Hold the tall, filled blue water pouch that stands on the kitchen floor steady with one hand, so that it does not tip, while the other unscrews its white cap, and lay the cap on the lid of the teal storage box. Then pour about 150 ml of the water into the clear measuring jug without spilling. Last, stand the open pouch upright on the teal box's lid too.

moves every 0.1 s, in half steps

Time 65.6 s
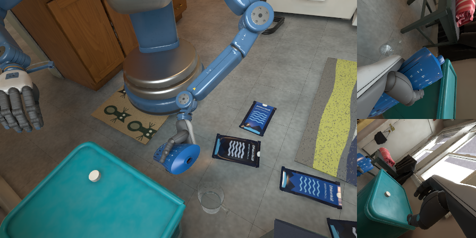C551 R363609349512576436554441440065t522523676i530609678m505609678r482610672l461613655e268559488 L465665331433498426446432550028t523458676i530408678m506410678r482409672l461405655e565601453

L486398502477500482500e512480488
L486398502474502481500e508480488
L486398502474502481500
L486398502474502481500
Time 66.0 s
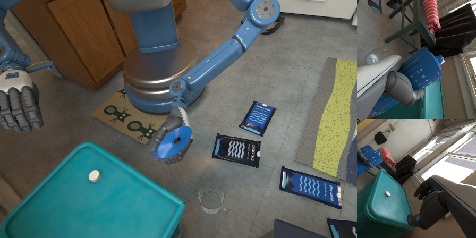C551 R363609349512576436554441440065t522523676i530609678m505609678r482610672l461613655e268559488 L462644332432497427437451560028t523458676i530408678m506410678r482409672l461406655e568595450

L484400503474502481500
L486398502474500481500
L487398501476500480500
L487398501476502480500
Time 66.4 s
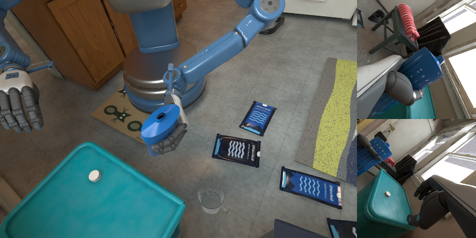C551 R363609349512576436554441440065t522523676i530609678m505609678r482610672l461613655e268559488 L459622332431495428431473567028t523458676i530408678m506410678r482409672l461406655e570590447

L485400500474502481500
L483400496474502481500
L477404482477502482500
L471412463479500483500e475472458
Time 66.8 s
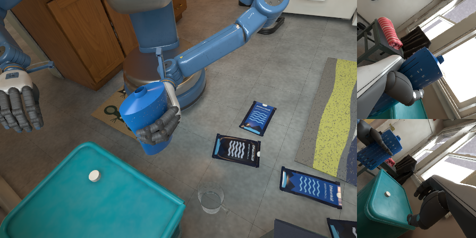C551 R363609349512576436554441440065t522523676i530609678m505609678r482610672l461613655e268559488 L455602330429493429429496571028t523458676i530408678m506410678r482409672l461406655e571584443

L459432441484500488500e458476449
L456456423488500492500
L455478413494500496500
L456492410
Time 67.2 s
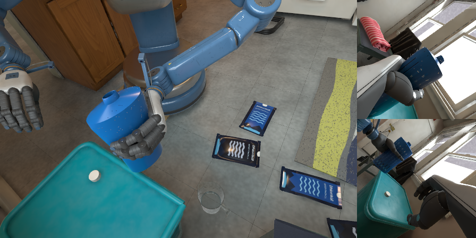C551 R363609349512576436554441440065t522523676i530609678m505609678r482610672l461613655e268559488 L445594313429492430430506571028t523458676i530408678m506410678r482409672l461406655e560580432

R502496504 L457496407
L457500407
L457500407
L456502410
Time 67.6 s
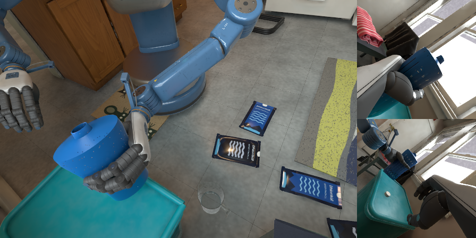C551 R363609349512576436554441440065t522523676i530609678m505609678r482610672l461613655e268559488 L435594292428491431430506571028t523458676i530408678m506410678r482409672l461406655e542580423

L461516417
L467534429
L481548456
L491552480
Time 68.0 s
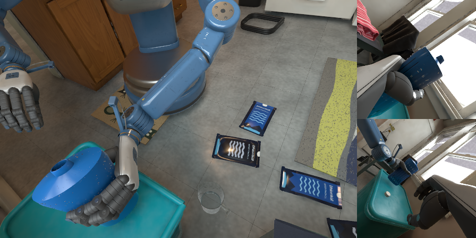C551 R363609349512576436554441440065t522523676i530609678m505609678r482610672l461613655e268559488 L429602279428492431430506571028t523458676i530408678m506410678r482409672l461406655e524580418

L499546494
L499532498502498499500
L500516500
hold
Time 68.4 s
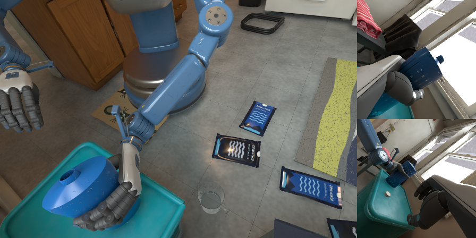C551 R363609349512576436554441440065t522523676i530609678m505609678r482610672l461613655e268559488 L428608279429492430430506571028t523458676i530408678m506410678r482409672l461406655e519583419

hold
hold
hold
hold
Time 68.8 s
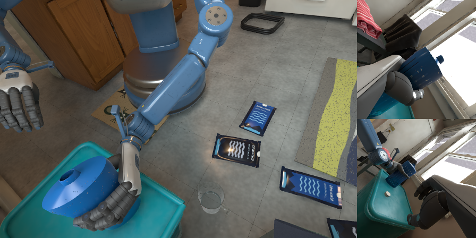C551 R363609349512576436554441440065t522523676i530609678m505609678r482610672l461613655e268559488 L428608279429492430430505571028t523458676i530408678m506410678r482409672l461406655e519583419

L505496502
hold
hold
hold
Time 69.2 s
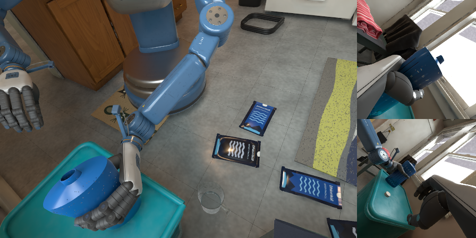C551 R363609349512576436554441440065t522523676i530609678m505609678r482610672l461613655e268559488 L429608279429492430429505571028t523458676i530408678m506410678r482409672l461406655e520583419

Lt502470490i499519494m500510496r500502500
Lt500490498i500507499m500503499r500501500l500501500
Lt500501500i500499500m500499500r500499500l500499500
hold
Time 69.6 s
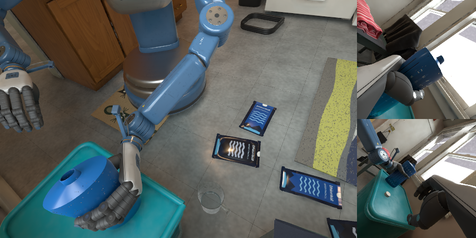C551 R363609349512576436554441440065t522523676i530609678m505609678r482610672l461613655e268559488 L429608279429492430429505571032t523461676i530406679m505409679r482408672l460405655e520583419

Li500499500m500499500r500499500l500498500
Lt500499500m500499500r500499500
Lt500501500i500498500m500497500r500497500l500496500
Lt500505500i500495499m500492499r500492500l500494500
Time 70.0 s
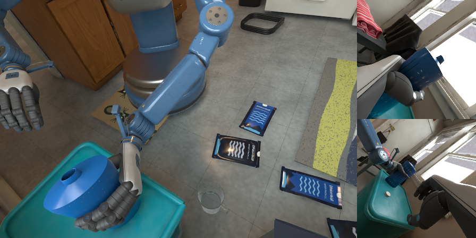C551 R363609349512576436554441440065t522523676i530609678m505609678r482610672l461613655e268559488 L429608279429492430429505571036t522462676i530404679m505406679r482406672l460402655e520583419

Lt499509500i500491499m501488499r500489500l501491500
Lt499513500i500489499m500488499r500488500l501490500
Lt499512500i500490500m500490500r500488500l500489500
Lt500510500i500491500m500491500r500489500l500489500
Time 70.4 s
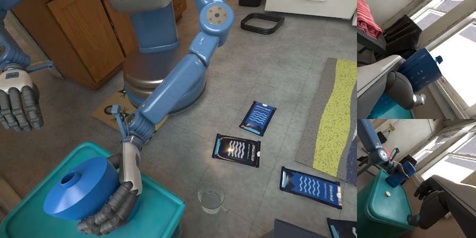C551 R363609349512576436554441440065t522523676i530609678m505609678r482610672l461613655e268559488 L429608279429492430429505571063t521476676i530391678m506392678r482391672l461389655e520583419

Lt500509500i500491500m500491500r500489500l500489500
Lt500510500i500490500m500490500r500489500l500491500
Lt500511500i500490500m500489500r500489500l500490500
Lt500512500i500489500m500489500r500489500l500491499
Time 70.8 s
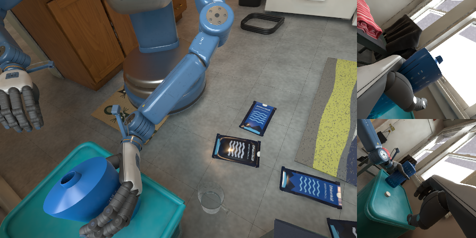C551 R363609349512576436554441440065t522523676i530609678m505609678r482610672l461613655e268559488 L429608279429493430430505571088t521488676i530379678m506379678r482377672l460375655e520583419

Lt500511500i500489500m500489500r500489500l501492498
Lt500511500i500489500m500489500r500489500l500491497
Lt500511500i500489500m500489500r500489500l500490496
Lt500509500i500492500m500491500r500492500l499490496
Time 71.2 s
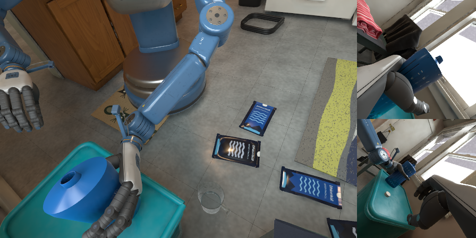C551 R363609349512576436554441440065t522523676i530609678m505609678r482610672l461613655e268559488 L429608279429493430430505571116t521502677i530365678m506365678r482363672l461364652e520583419

Lr500496500
hold
hold
hold
